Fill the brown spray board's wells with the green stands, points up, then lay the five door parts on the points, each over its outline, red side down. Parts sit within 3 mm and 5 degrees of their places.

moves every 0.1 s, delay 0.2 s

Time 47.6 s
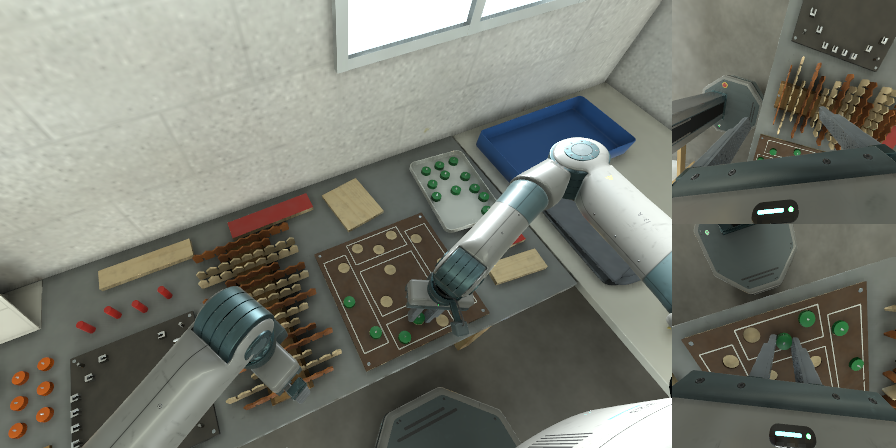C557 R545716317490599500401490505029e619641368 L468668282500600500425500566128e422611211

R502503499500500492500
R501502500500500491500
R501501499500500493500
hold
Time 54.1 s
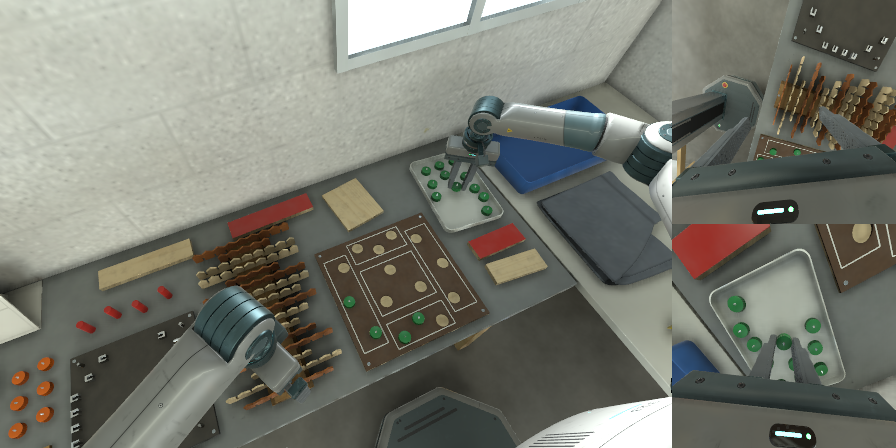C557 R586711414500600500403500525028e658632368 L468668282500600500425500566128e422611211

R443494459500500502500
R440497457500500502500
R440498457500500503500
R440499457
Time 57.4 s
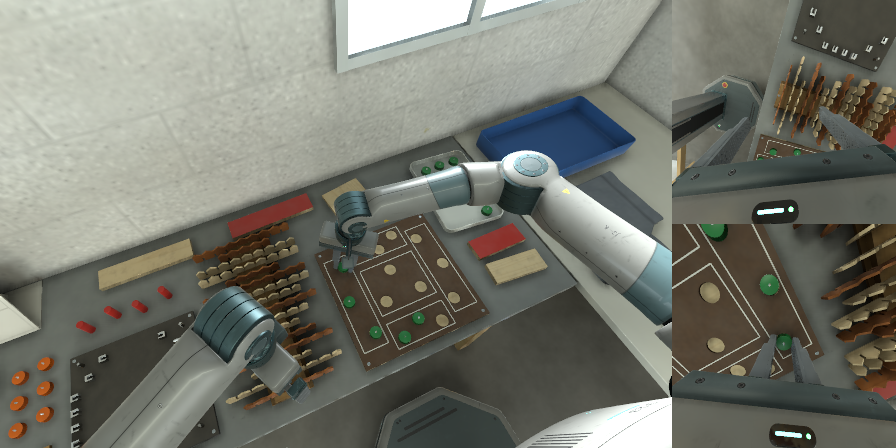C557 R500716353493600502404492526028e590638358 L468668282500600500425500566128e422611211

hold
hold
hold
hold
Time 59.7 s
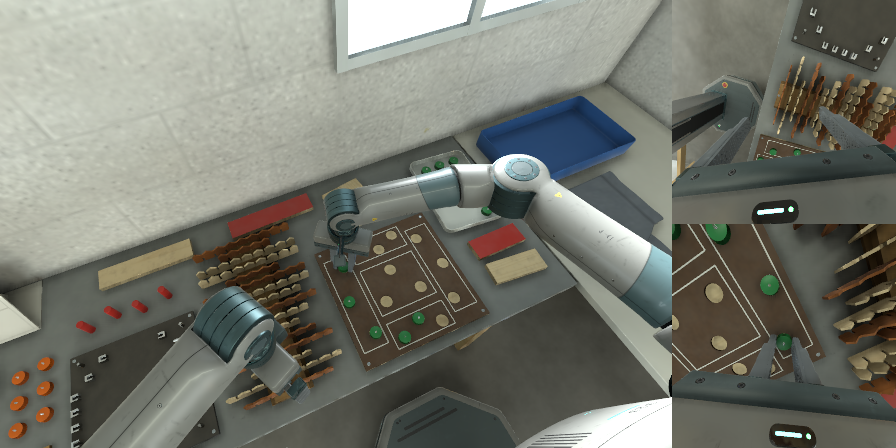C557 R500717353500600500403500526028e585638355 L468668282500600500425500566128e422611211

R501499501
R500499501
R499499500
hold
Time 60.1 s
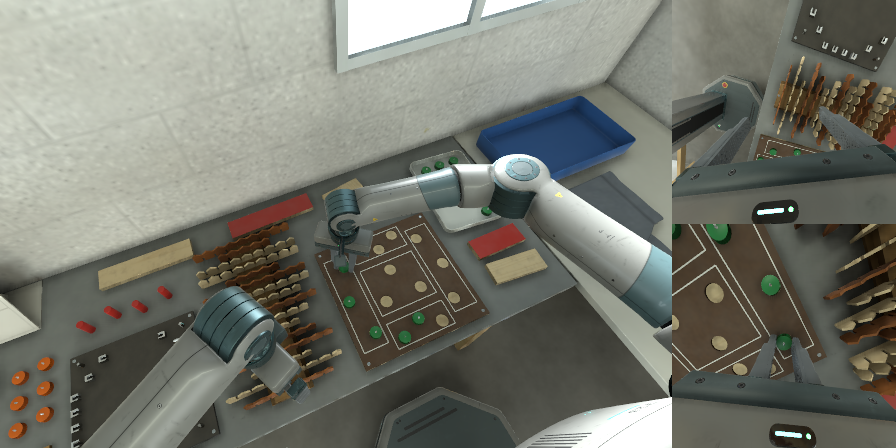C557 R501717353500600500403500526028e586638356 L468668282500600500425500566128e422611211

R500499498
R501499497
R503499497
R503499498
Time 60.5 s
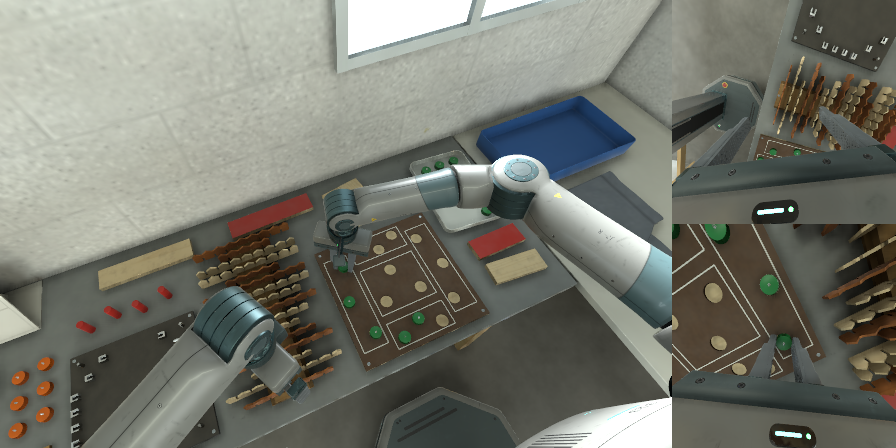C557 R500717353500600500403500526028e585638355 L468668282500600500425500566128e422611211

hold
R502500500
R501501500
hold
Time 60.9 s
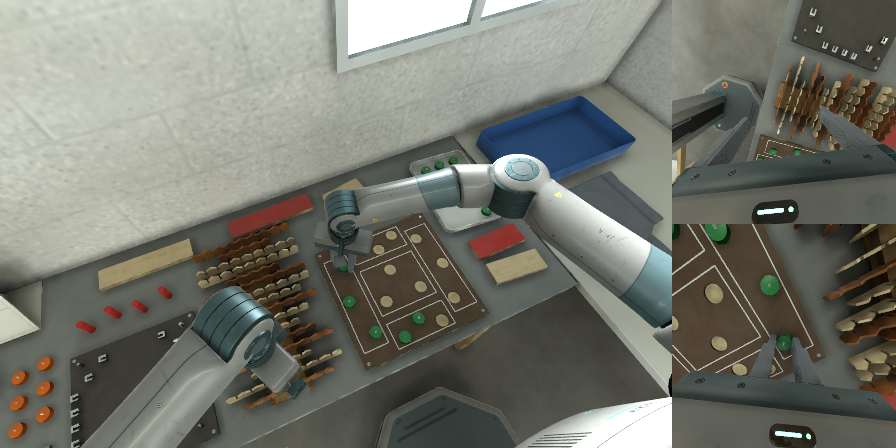C557 R500717353500600500403500526028e585638356 L468669282500600500425500566128e422611211

R501501500
hold
hold
R501501500500500500514
hold
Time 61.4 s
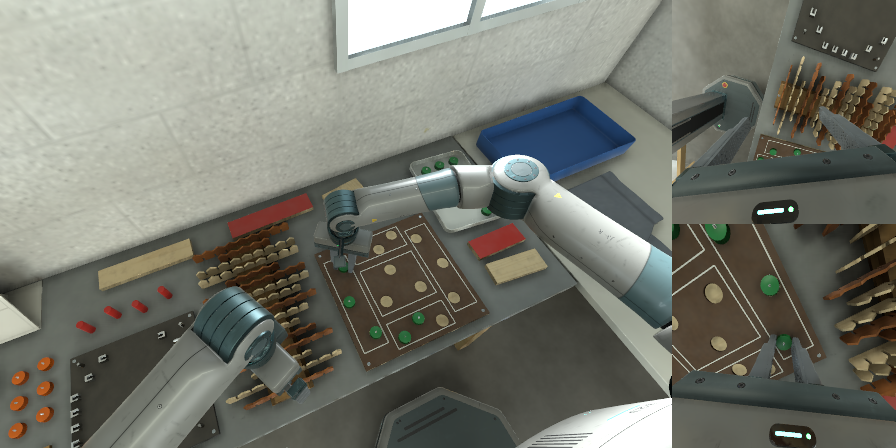C557 R500717353500600500403500526028e585638355 L468668282500600500425500566128e422611211

hold
hold
R502495499
R502490499
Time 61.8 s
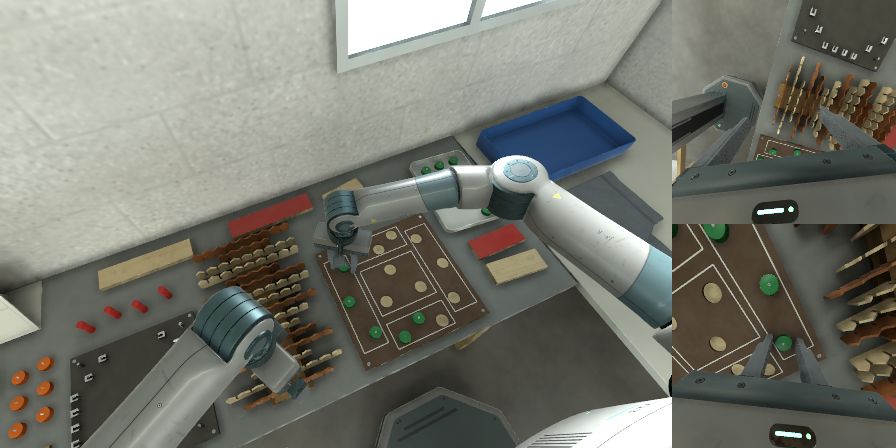C557 R500718353500600500403500526042e585638355 L468669282500600500425500566128e422611211

R505484503
R510477508500501500500
R522475519500502500500
R535477531500503500500
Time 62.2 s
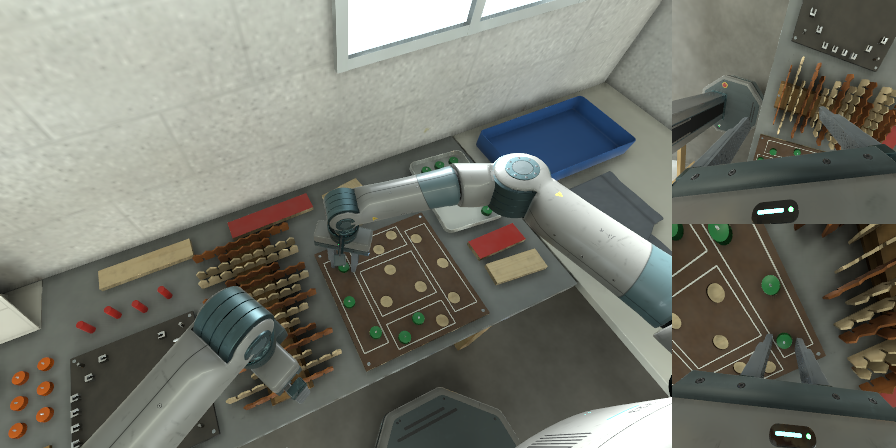C557 R501715354500600500403500526042e585637356 L468668282500600500425500566128e422611211

R547483542500504500500
R554490549500505500500
R557496551500505500500
R558498552500505500500
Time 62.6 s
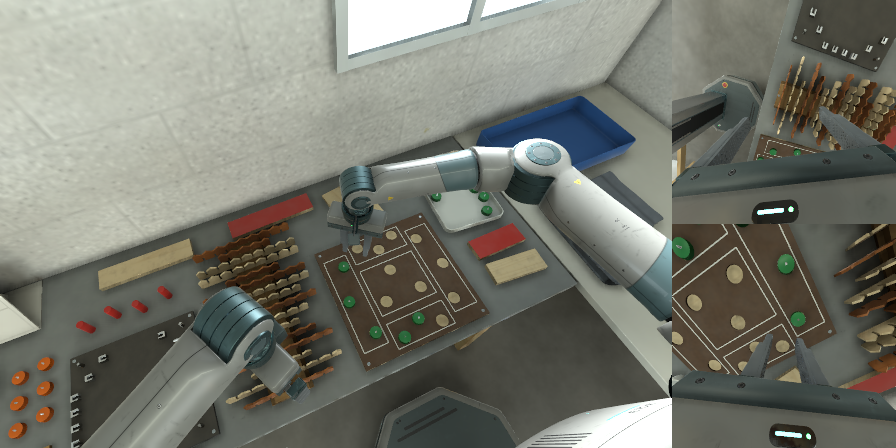C557 R511708363500600500404500529042e594633360 L468668282500600500425500566128e422611211

R558499552500504500500
R558499553500504500500e547497511
R558499553500504500500e545497509
R559499553500505500500e543498507
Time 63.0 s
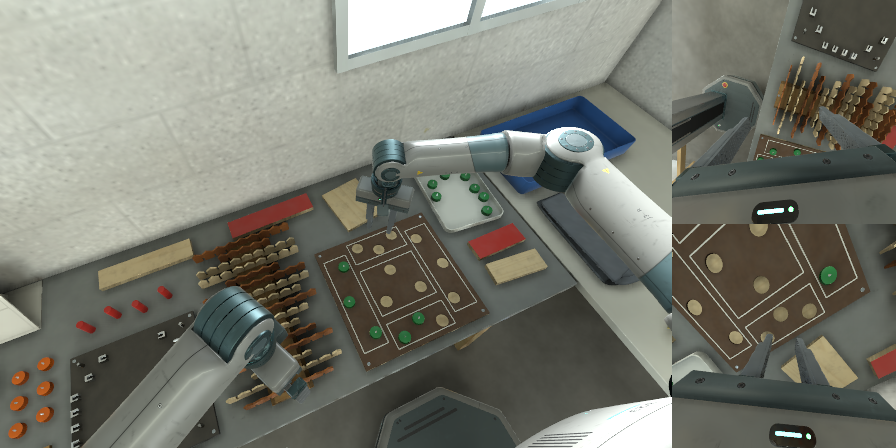C557 R530708382500600500406500534042e614632367 L468668282500600500425500566128e422611211

R559499553500505500500e538500506
R559498553500505500500e537500504
R559499553500505500500e532501503
R559499553501505500500e527500503
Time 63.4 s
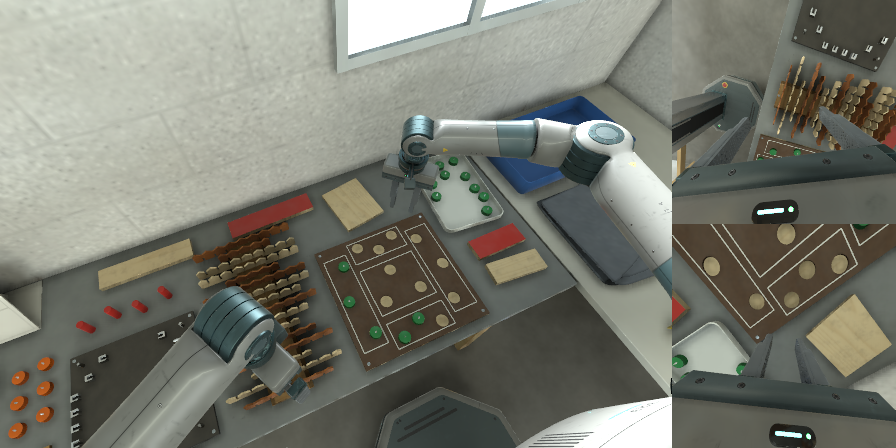C557 R545708397500600500408500538042e625631369 L468668282500600500425500566128e422611211

R556501551501505500500
R551505546501504500500
R541509537
R528512524500502499500
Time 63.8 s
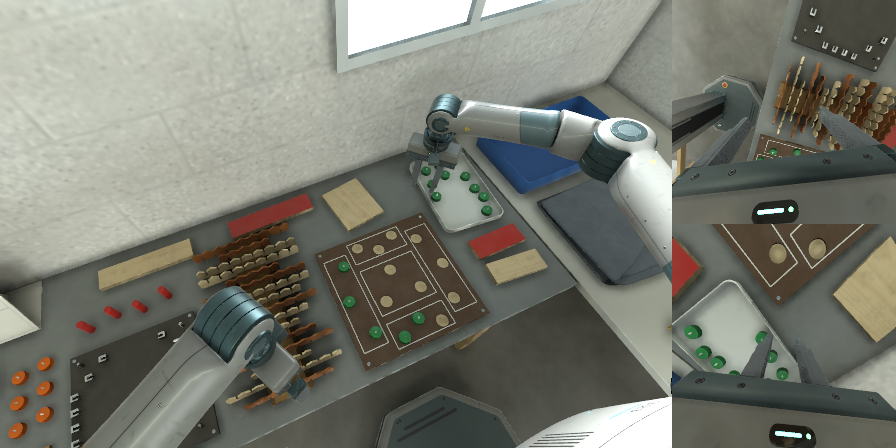C557 R563708413500600500410500543042e635631370 L468668282500600500425500566128e422611211

R515511513
R507508505
hold
hold
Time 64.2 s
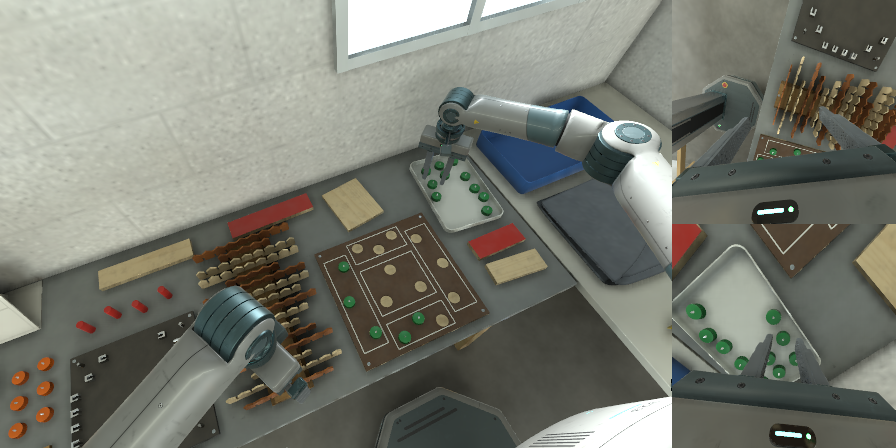C557 R571712421500600499411500545042e638633370 L468668282500600500425500566128e422611211

R501499499
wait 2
R501502499
R501506499
R502511499
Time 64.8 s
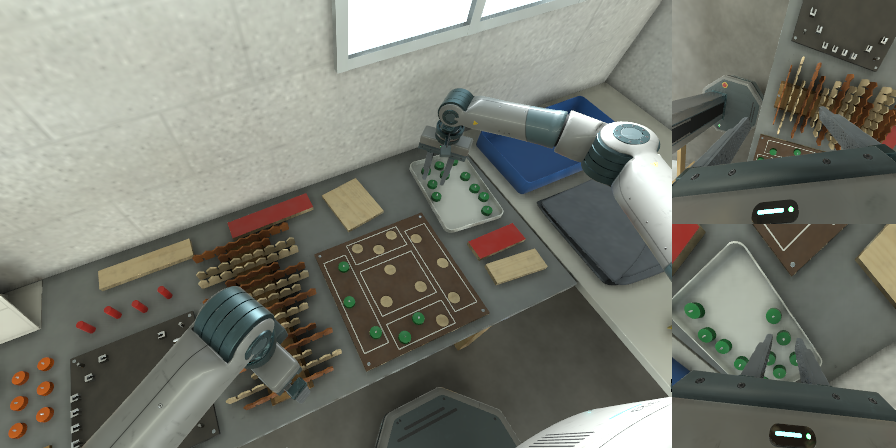C557 R571712422500600500411501545042e638633370 L468668282500600500425500566128e422611211

R502514499
R502512499
R501509499
R501505499
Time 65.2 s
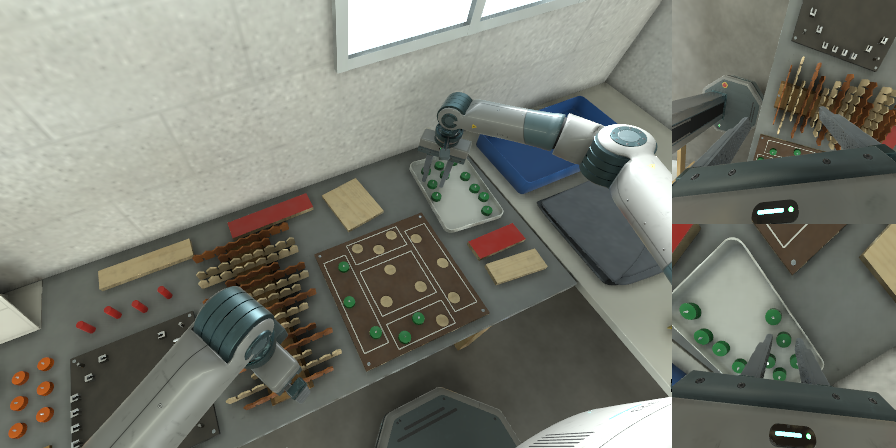C557 R571716422501600500411501545042e638635370 L468668282500600500425500566128e422611211

hold
hold
R501499499501500501476
hold
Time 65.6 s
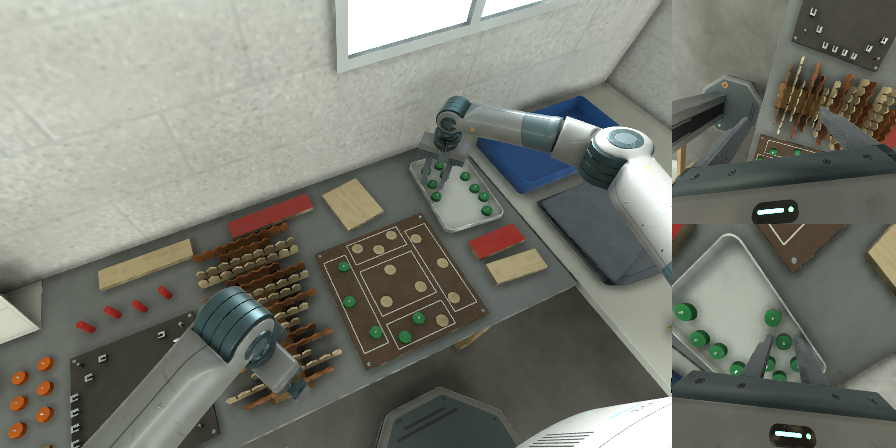C557 R571718422501600500411501545042e638636370 L468668282500600500425500566128e422611211

hold
hold
R501498499
R501493499
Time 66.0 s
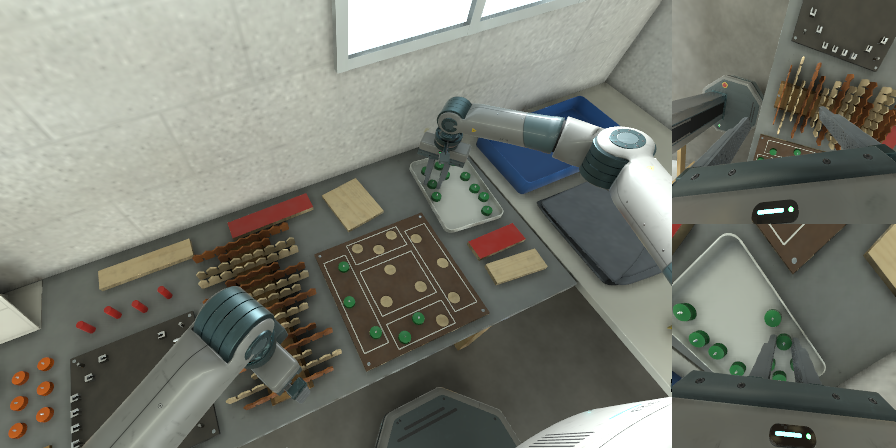C557 R571718422500600501411500545028e638636370 L468668282500600500425500566128e422611211

R501486499
R499479496
R496474489499500499500
R489473474
R482474459499500498500
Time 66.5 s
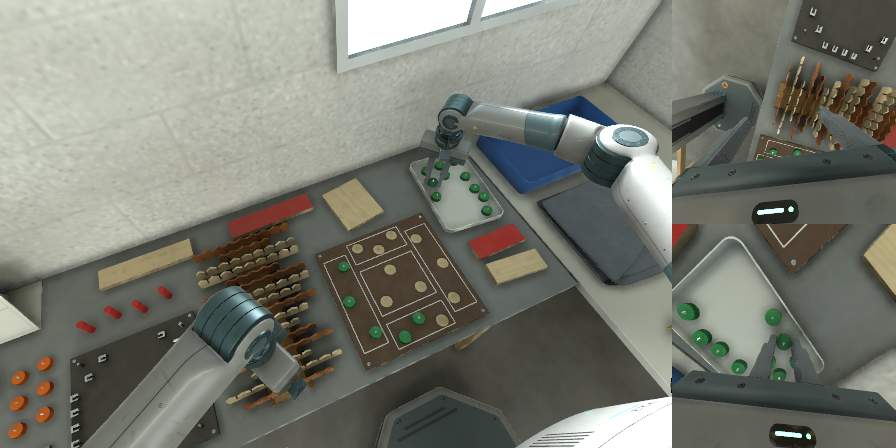C557 R571715421500600501411499545028e639634370 L468668282500600500425500566128e422611211

R475481445
R471489437499500498500
R469495432498500498500
R467498430
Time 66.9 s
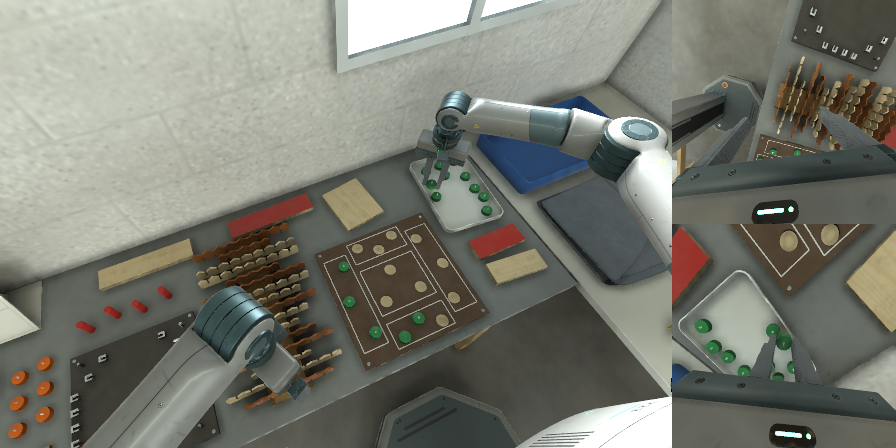C557 R566707412501600500411501545028e640630370 L468668282500600500425500566128e422611211

R467499429498500498500
R467500429498500498500
R467499429e470498499
R467499429498500499500
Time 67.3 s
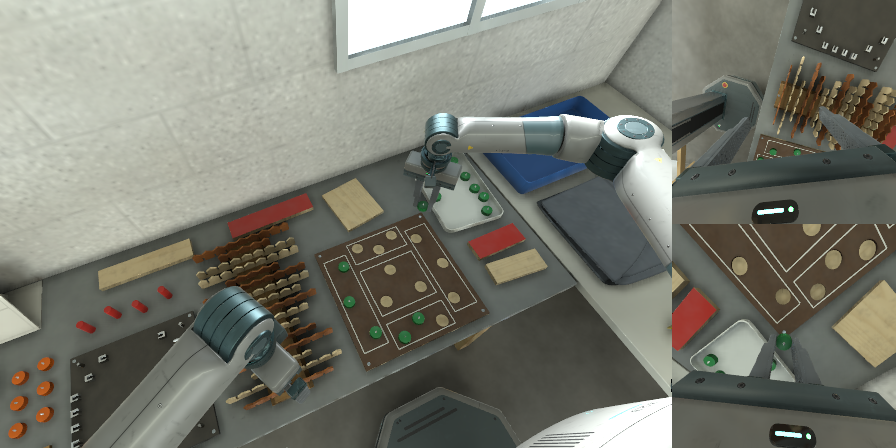C557 R556706391503600499411503545028e636629370 L468668282500600500425500566128e422611211

R467499430498500499500
R468499429498500498500
R468500429
R467500429498500498500
